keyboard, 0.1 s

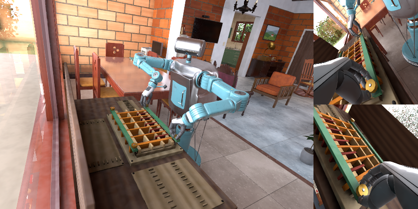R -12 518 1160, 0 100 0, -66 0 -75, 19, tips 9 29 124, 25 64 125, 6 63 125. L 173 517 790, -1 100 0, 65 0 -76, 12, tips 6 -34 122, 25 -63 125, 6 -58 123. Base. Camera 586, 5 40 92, 99 -13 0

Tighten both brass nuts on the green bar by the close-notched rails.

R> e2 x15 L> x12 thumb 2 0 0
